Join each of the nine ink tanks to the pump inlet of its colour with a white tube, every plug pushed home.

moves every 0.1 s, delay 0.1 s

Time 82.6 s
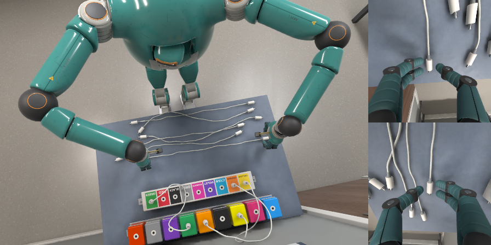C575 R457741276495600502526503403024t500479645i512520647m488520646e398648303 L588741297503600503494497600024t500521645i512480647m488480647e613651358

R500511500 L500510500
R500507500 L500507500
L500504500
R500502500
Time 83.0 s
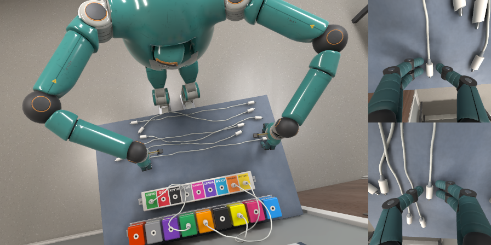C575 R457745276496600502525503403024t500479645i512519646m488520646e399651302 L588745297503600503495497600024t500521645i512481646m488480647e613654357

Ri500501501
hold
Rt500504500i500498501m500497500 Lt500496500i500503501m500504500
R500502501t500505500i500497501m500496500 Lt500495500i500504501m500505500
Rt500505500i500496501 Lt500495500m500505500
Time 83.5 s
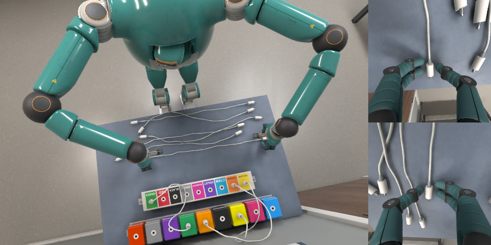C575 R457745276496600502525503403021t500481645i512518646m488519646e399651302 L588745297503600503495498600021t500519645i512482646m488482647e613654357

Rt500505500i500496500m500496500 L500503502t500495500i500505500m500505500
Rt500505500i500495500m500496500 Lt500495500i500505500m500505500
Rt500505500i500495500m500496500 Lt500495500i500505500m500505500
Rt500502500m500496500 Lt500501500i500505500m500501500
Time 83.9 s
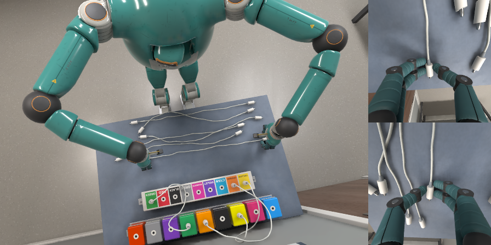C575 R457745276496600502525503403011t500487646i512515646m488515646e399651302 L588745297503600502495498600011t500514646i512486646m488486647e613654357

Rt500499500i500496500m500501500 Lt500501499i500505500m500500499
Rt500505498i500498499m500497499 Lt500495498i500502499m500504498
Rt500512495i500494497m500492497 Lt500487495i500505498m500509497
Rt500518492i500489496m500487495 Lt500481492i500510496m500513495
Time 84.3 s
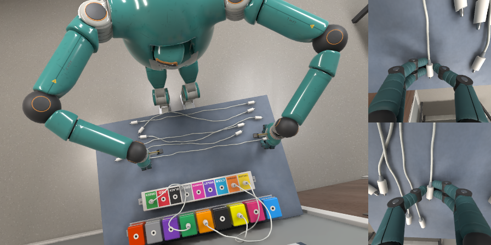C575 R457745276496600502525503403009t500487646i512513646m488514646e399651302 L588745297503600503495498600009t500514645i512488646m488487646e613654357

Rt500518491i500487495m500486494 Lt500481491i500513495m500515494
hold
hold
hold
hold
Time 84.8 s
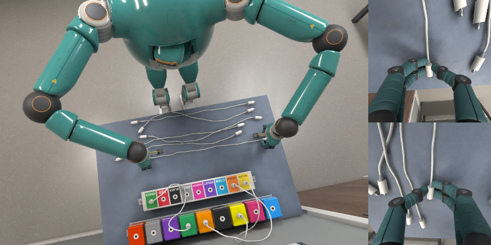C575 R457745276496600502525503403007t500490645i512513646m488514646e399651302 L588745297503600503495497600007t500511645i512488646m488487646e613654357

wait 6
R500498501 L500498501
R501492502 L499492501
R502483501499500499500 L499483500498500502500
R502477500497502496500 L498478500496499504500
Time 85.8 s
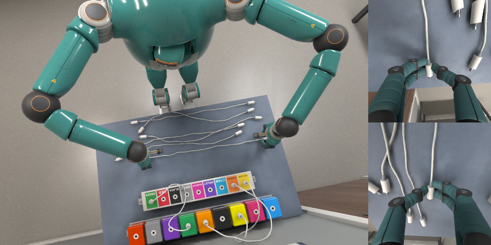C575 R458743276496600502526503403007t500490645i512513646m488514646e399650302 L588743297503600503495497600007t500511645i512488646m488487646e613653357

R503472499495503493500e485482509 L496474500494499506500
R504467496493504491500 L493471498492498508500
R505465492492506489500 L491470494489498511500
R505467489491507486500 L488473492487497513500
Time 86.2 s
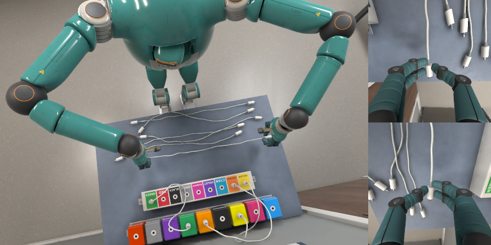C575 R459730275507600493520492402007t500490645i512513646m488514646e393643306 L586731296493599492492507599007t500511645i512488646m488487646e617648364

R505468485491507485500 L485476490487497514500e507490521
R506469482491507485500 L483478488487497514500
R506470480491507485500 L482479487487497514500
R506473480492507485500 L482481486487496514500
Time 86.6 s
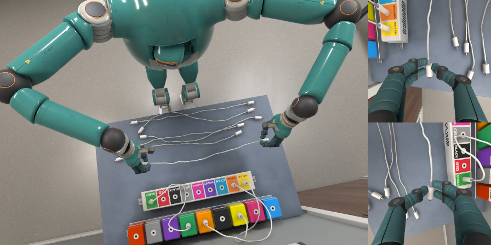C575 R462716268527594479506476403007t500490645i512513646m488514646e383639312 L579721291475593472485525596007t500511645i512488646m488487646e619645373

R507473479492508485500 L480482485488496514500
R507474477493509484500 L479484485488496514500
R508476475494509484500 L478487484488496515500
R509478474494509484500e496501503 L478490483489495515500
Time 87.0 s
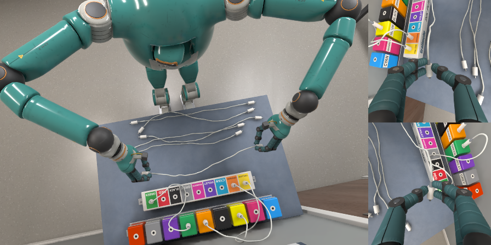C575 R466704258544583465488466407007t500490645i512513646m488514646e378639317 L569713284459579454473537589007t500511645i512488646m488487646e621645377

R511480473494509484500e500500500 L476494482490495516500
R511481471495508484500 L475497481490495516500
R512485470496508484500 L475501481491494516500
R512488469495508483500 L475503482492493516500
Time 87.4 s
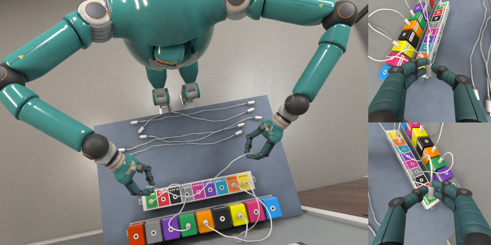C575 R471695246556568453468465412007t500490645i512513646m488514646e378640317 L559710276447560440458542580007t500511645i512488646m488487646e621649375

R512491468495507483500 L475506482493492516500
R513493468496505482500 L475508482493492516500
R513496467495504482500 L474510482494492516500
R514498466495504482500 L475512482494492517500e490531481
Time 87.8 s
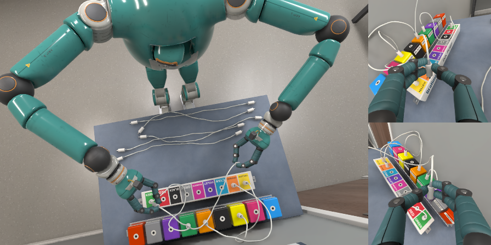C575 R477691232567549444452471417007t500490645i512513646m488514646e381645313 L548712268443540429439538570007t500511645i512488646m488487646e619657368

R514501466495503482500 L476511481494492517500
R513505466495502482500 L477513482495492517500
R511514469495502482500e524526486 L476512481495493517500
R510521473495501482500e524536488 L477514480495493516500
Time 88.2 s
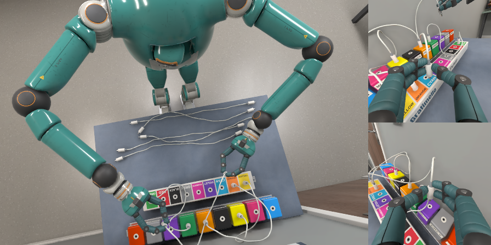C575 R484692218574526438442479421007t500490645i512513646m488514646e389654307 L537716259444519420424526560007t500511645i512488646m488487646e614671360

R505532482495501483500e521541492 L479515479495493514500
R502534491495501486500 L481514479496494512500
R500531497497501490500 L485513481497495509500
R500524499498500493500 L489511484498497506500
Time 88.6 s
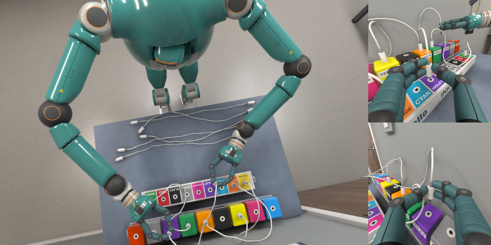C575 R486705212577505437438488423007t500490645i512513646m488514646e398669303 L529722250449503414415513551007t500511645i512488646m488487646e604689354

R500516500 L493509488499498503500
R500512500 L496506492
R500506500 L498503496
hold
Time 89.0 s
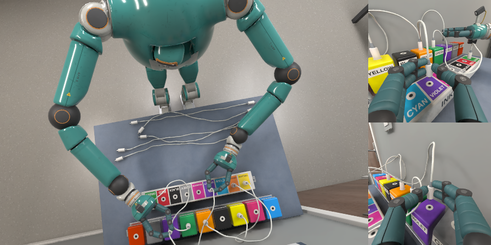C575 R486711212578501437437490423007t500490645i512513646m488514646e401676303 L527726246451500413413510548007t500511645i512488646m488487646e597695350

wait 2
R500501500 L500501500
R500503500 L500503500
R500506500499500500500 L499506500499500499500
R500508500 L500507500
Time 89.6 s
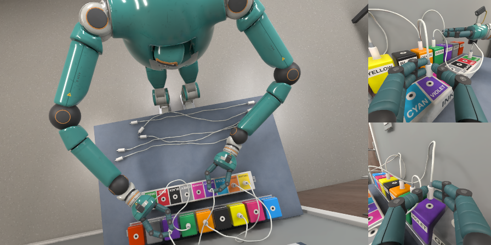C575 R486712212578501437437490423007t500490645i512513646m488514646e402677303 L526726246451500413413510548007t500511645i512488646m488487646e597696350

R500507500 L500506500
R500504500 L500504500
R500504500 L500504501500500499500
R500505500 L500505500
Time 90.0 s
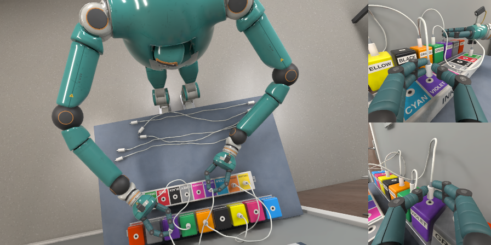C575 R486714212578501437437489423007t500490645i512513646m488514646e403679303 L526729246451500413413511548007t500511645i512488646m488487646e596697350

R500506500 L500506500
R499506500 L500506500
R499508500 L501508500
R500510500501500501500 L501510500
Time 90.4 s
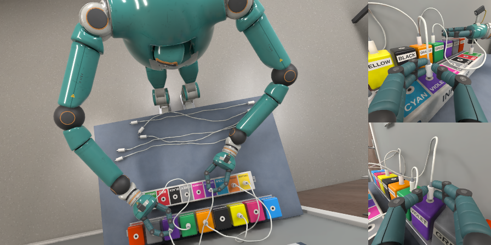C575 R486716212578500437437489423007t500490645i512513646m488514646e404680303 L526730246451500413413512548007t500511645i512488646m488487646e595698350

R500509500 L500509500502500500500
hold
hold
hold
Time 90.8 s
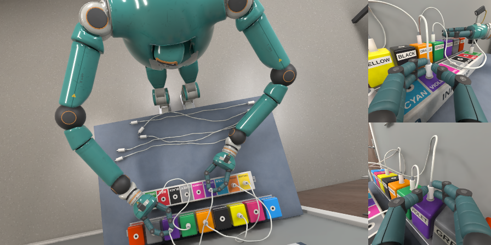C575 R486717212577500437437489423007t500490645i512513646m488514646e404680304 L526731246451500413413512548007t500511645i512488646m488487647e595698350

R499508499t500520489i500485493m500483493 L500508500t500479489i500516493m500519492
R499510499t500521488i500484493m500482492 L500509500t500478488i500517492
R499511500 L501511500502500499500
R499513500502500502500 L501513500m500520491
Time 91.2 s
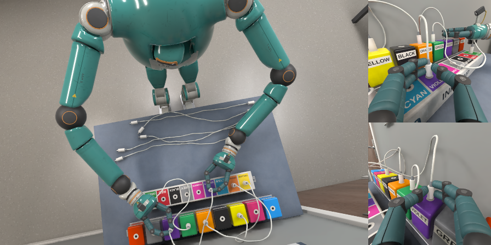C575 R486717212577500437437489423006t500490644i512513646m488514646e405681303 L526731246452500413413512548006t500511645i512488646m488487647e595698350

R499513499 L501512500502500499500
R499513500 L501513500
hold
hold
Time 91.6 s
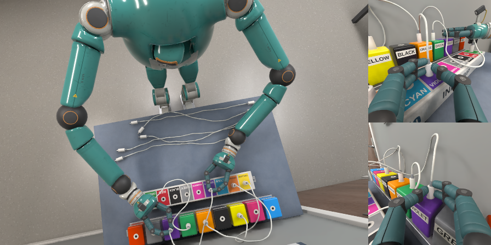C575 R486718212577501437437490423006t500490644i512513646m488514646e405681303 L526733246452500412413512548006t500510645i512488646m488487647e594699350

R499507499501500501500 L501507500502501499500e502497499
R499502499500500500500 L500502500501501500500e503496499
R499501499 L500501499
L500501500
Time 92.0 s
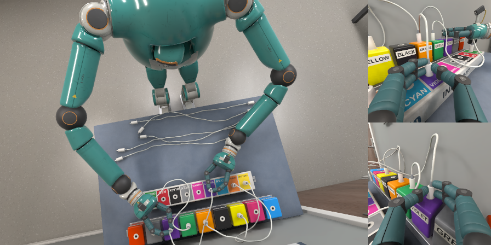C575 R486718212577500436437490423006t500490644i512513646m488514646e405682304 L526732246451500413413512549006t500510644i512488646m488487647e595698349

hold
hold
R499501500t500518491i500485494m500484494 L500501500t500481490i500514494m500517493
R499500500t500507496i500494497m500492497 L500500500t500492495i500506497m500508496
Rt500494500i500504500m500502500 Lt500506500i500496500m500497499
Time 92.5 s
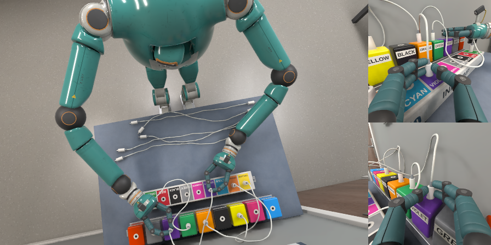C575 R486718212577501436437490423006t500490644i512513646m488514646e404681304 L526732246451501413414512549006t500511645i512488646m488487647e595698349

Rt500489501i500507501m500506500 Lt500510501i500492501m500493500
R498500502t500489501i500508501m500507500 L501500502t500510501i500491501m500493500
R495499505i500505501m500505500 L503500506i500494501
R490499509t500498500m500502500 L506499510t500502500i500498500m500498500
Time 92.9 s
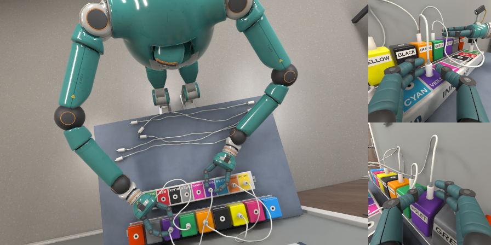C575 R485718212577501436437490423023t500479645i512519646m488519646e403681304 L527732246451501413414512549022t500520645i512481647m488481646e595698350

R486497511 L508497514
R483492514500499503500t500501500 L509494517501501499500
R483487515499498505500m500499500e474480507 L510490518502503498500
R483483515499498509500 L511486517504505496500
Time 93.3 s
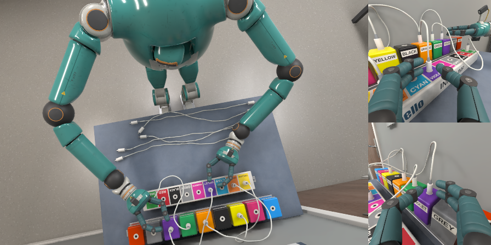C575 R479715217577502437437488423024t500479645i512520647m488520646e395679306 L530730253450502413414512550024t500521645i512480647m488480646e600696354

R484484515499498512500 L510485516505506494500
R484484516498497516500 L510483516507507492500
R484486518497496518500 L509484516508509491500
R483488519497497519500 L510483515509509491500
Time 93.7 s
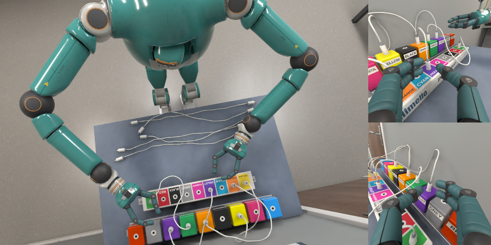C575 R472708224578516439444474421024t500479645i512520647m488520646e384667310 L534723260443514419421516559024t500521645i512480647m488480646e609685359

R484492520497497519500 L509484516510508490500
R484492521496497519500 L509482516510507490500
R484494522496498519500 L509483516510507490500
R485496523496498519500 L509484516510507490500
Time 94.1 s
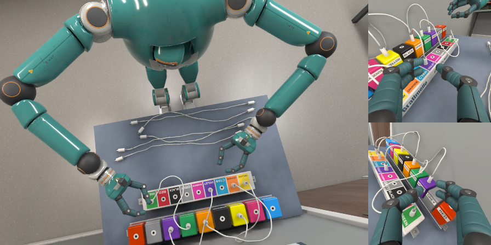C575 R464704232573534441457455422024t500479645i512520647m488520646e375656317 L538716267438534429430517570024t500521645i512480647m488480646e615669362

R485497524496499519500 L509483516511506490500e505471509
R485497523496500519500 L509484516511505490500e504474509
R485499523496501520500 L509484516511505490500e502476507
R485502523497502520500 L509488517512505490500
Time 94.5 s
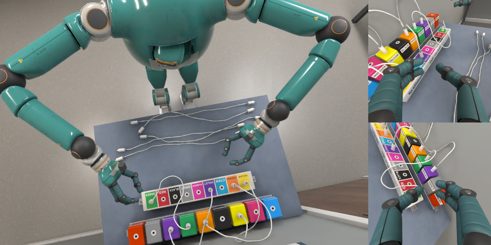C575 R457703242562549438473440425024t500479645i512520647m488520646e367654325 L542710274439553441439515578024t500521645i512480647m488480646e618655366

R485502522497503519500 L510488518512504490500
R485505522500503519500 L511493520512503490500
R485506522502504519500 L511496520512504490500
R485507521506503518500 L511500519512504490500
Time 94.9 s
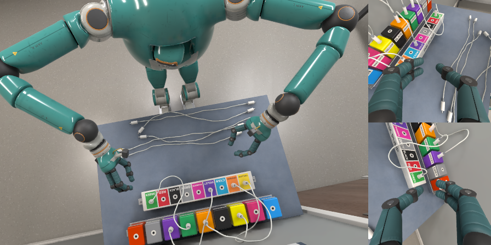C575 R450704251543562434488432428024t500479645i512520647m488520646e363650329 L547706282445571455445510583024t500521645i512480647m488480646e618647369

R485509520509501517500 L511504518512503490500
R486510519511499516500 L511508518512503490500
R486512519513498514500 L510512518512503490500
R486512518514496513500 L509514516512503489500
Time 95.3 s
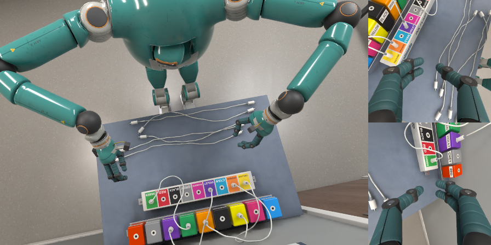C575 R443708260525578443504440420024t500479645i512520647m488520646e364647329 L552708291455585472450502587024t500521645i512480647m488480646e618644369

R486513517515495512500 L508516515511504489500
R487515517515493511500 L507516514511504489500
R488516516515492511500 L507518513510504489500
R488517515515492510500 L506519512509505488500
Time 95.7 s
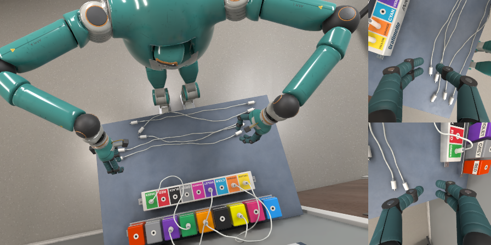C575 R437714268514592463520461410024t500479645i512520647m488520646e365645328 L556715298468594489455495589024t500521645i512480647m488480646e616644365

R488518514515492509500 L506520511508505487500
R490521512515491509500e509504488 L504521508507505486500e489500481
R492523509515491509500e512506485 L502523505505505486500
R496525505513491507500e513511484 L501524503503505487500
